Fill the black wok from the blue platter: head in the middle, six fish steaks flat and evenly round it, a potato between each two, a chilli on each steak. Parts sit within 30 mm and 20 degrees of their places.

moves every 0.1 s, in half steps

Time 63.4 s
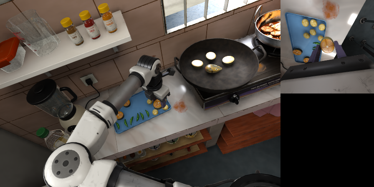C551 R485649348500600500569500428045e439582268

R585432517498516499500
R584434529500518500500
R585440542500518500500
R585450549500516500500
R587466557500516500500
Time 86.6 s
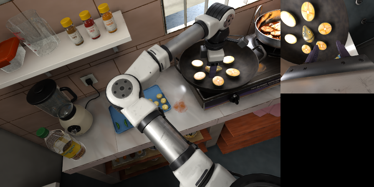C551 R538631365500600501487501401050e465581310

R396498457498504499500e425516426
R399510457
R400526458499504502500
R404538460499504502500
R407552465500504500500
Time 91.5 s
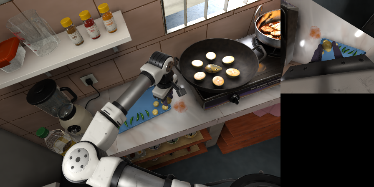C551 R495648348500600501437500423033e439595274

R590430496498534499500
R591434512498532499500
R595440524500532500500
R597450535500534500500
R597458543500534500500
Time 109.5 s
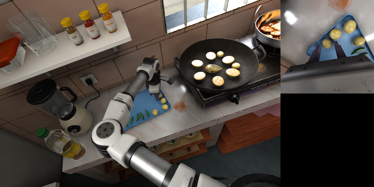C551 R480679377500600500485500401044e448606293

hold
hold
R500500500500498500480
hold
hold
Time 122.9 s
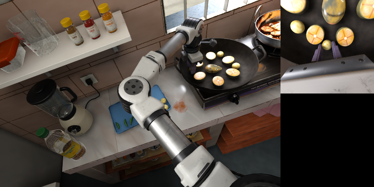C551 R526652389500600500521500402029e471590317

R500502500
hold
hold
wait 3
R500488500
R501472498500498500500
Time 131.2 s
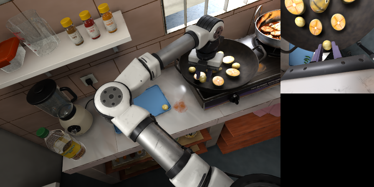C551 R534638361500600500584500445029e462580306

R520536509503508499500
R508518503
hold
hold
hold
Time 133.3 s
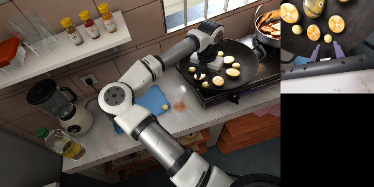C551 R533640362500600500574500433040e462582307

R453450484500536500500
R446466480500538500500
R441478476500538500500
R438494474500538500500
R438508474500538500500
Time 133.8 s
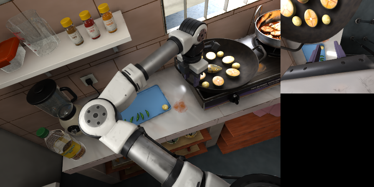C551 R518634356500600501547500412044e452581295

R441522476500536500500
R444532479499536502500
R448540484499538502500
R450546488500538500500
R455550491500538500500
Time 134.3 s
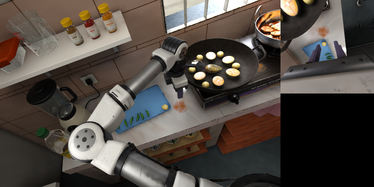C551 R503643352500600501514501401044e444589284

R457552495500536500500
R460554502500536500500
R461556507500538500500
R464556514500538500500
R466556518500536500500
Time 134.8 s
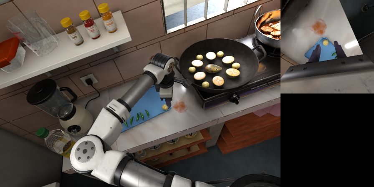C551 R493658353500600500480500402044e441598279

R468556522500536500500
R471554524500536500500
R479546520502530501500
R485534514502520501500
R493516507500510500500
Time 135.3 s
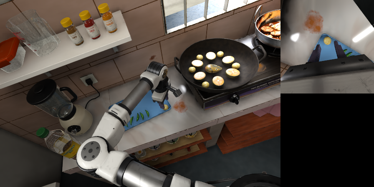C551 R487670358500600500456500410044e441604280

hold
hold
hold
hold
R500516500500502500500
R500534500
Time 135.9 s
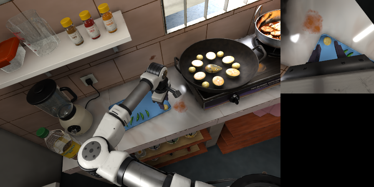C551 R487672358500600500454500411044e441605280

R500538500
R500532500
R500518500
hold
R500500500
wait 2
R500502500
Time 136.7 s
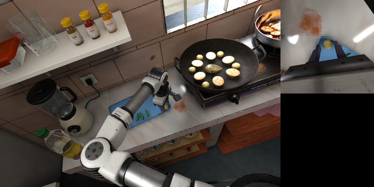C551 R487678358500600500454500411044e441608281

R500504500
R500506500
R500506500
hold
R500504500
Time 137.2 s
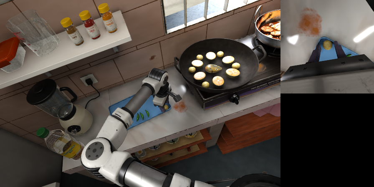C551 R487679358500600500454500411044e441609281

hold
R500500500
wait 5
R499500497
R499500497502502501480
hold
hold
hold
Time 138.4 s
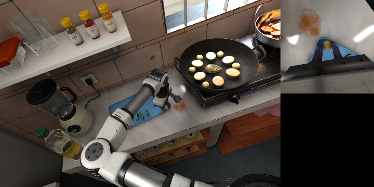C551 R487679358500600501454501411030e441609280

hold
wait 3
R500486500
R503470499498500499500
R511446491498504499500
R524426480500510500500
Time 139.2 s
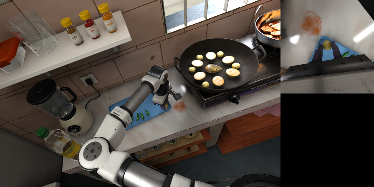C551 R488673357500600500453500412029e441606280

R535414471499516502500
R549410468500520500500
R558412469498520499500
R563414473498520499500
R570420480498520499500
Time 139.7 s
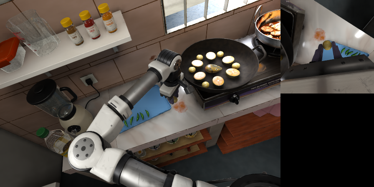C551 R501649349500600500439500421029e442593281

R575424486500520500500
R584434495500520500500
R593442503500522500500
R597458514500522500500
R602474522500520500500
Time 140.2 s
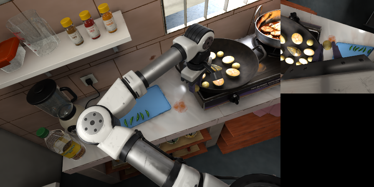C551 R524633349499600500424500435029e451584295

R603490530498520499500
R603506534500520500500
R600522538501520498500
R597534535501520498500
R587540529500518500500
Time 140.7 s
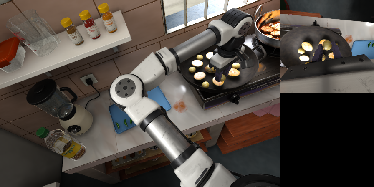C551 R551635357500600499414500450029e471584315

R573542521500516500500
R551536514501512498500
R532526507501508498500
R513514502
hold
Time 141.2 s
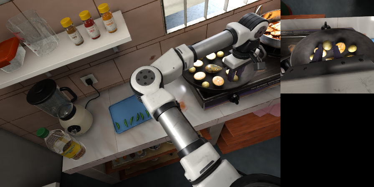C551 R564643360500600500409500458029e481588323

hold
hold
R499512502
R499524502
R500530500
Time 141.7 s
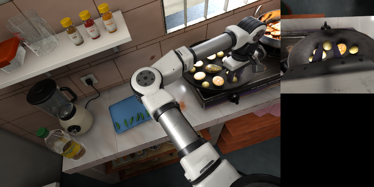C551 R563647361500600500409500458029e481589323

R501526498
R500518500
R499510502502500501511
hold
hold
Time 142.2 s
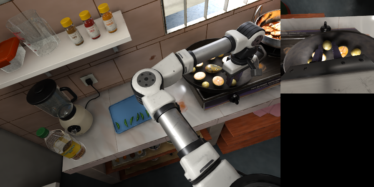C551 R563650361499600500409500458031e481591323

hold
R500500500
hold
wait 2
R500486500
R498470499498496499484
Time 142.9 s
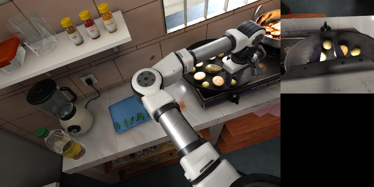C551 R563648360500600500409500458040e481590323

R490458493498484499500
R482454488500472500500
R473454483500466500500
R465458481500462500500
R459466479500460500500
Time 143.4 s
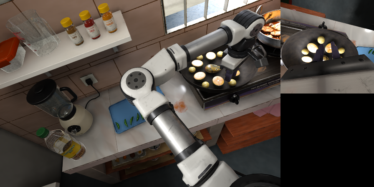C551 R557637357500600500425500434024e476584318

R457470478500460500500
R454476478500460500500e464488468
R454480478499462502500
R450484480499462502500
R450488480500460500500
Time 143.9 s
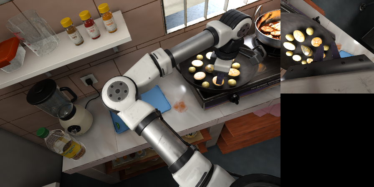C551 R544631351500600500453500412024e466579309

R449492482500460500500
R450496485500462500500
R450500485500462500500
R449504486498460499500
R449508486497460501500
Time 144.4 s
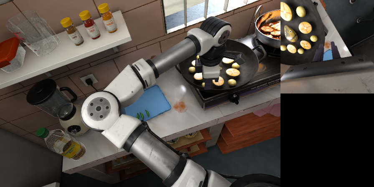C551 R531631347500600500488500401024e456577298

R447510488499460502500
R448512491500462500500
R450514492500462500500
R450516495500460500500
R452518496500460500500
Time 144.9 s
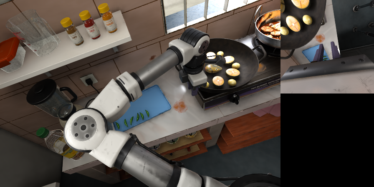C551 R517635345500600500524500403024e449577287

R452520496500462500500
R452522496499462502500
R452522499499460502500
R454524500500460500500
R453524501502462501500
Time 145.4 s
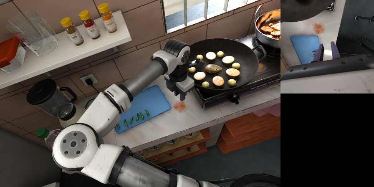C551 R504641345500600500557500418024e444578278

R453526501500462500500
R454526503500460500500
R455528505500460500500
R455528505500462500500
R457530507500462500500
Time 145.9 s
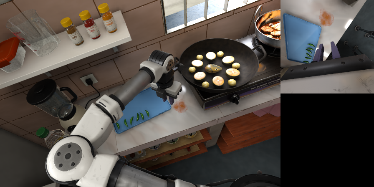C551 R492648346501600500583499444024e441579272

R455530508501460503500
R454530510501460503500
R456530511500462500500
R456530511500462500500
R456530511500460500500
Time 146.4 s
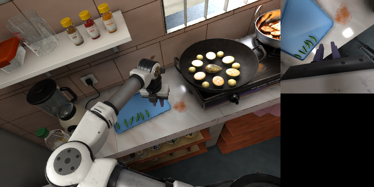C551 R480656349500600500597500477024e440582269

R457532514500460500500
R457534514500462500500
R458534515502462501500
R458534515502460501500
R460534516500462500500
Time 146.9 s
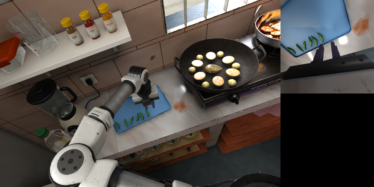C551 R469665352500600500599500513024e439586269

R467532513500468500500
R477528509499474502500
R488516504
R496506502500496500500
hold
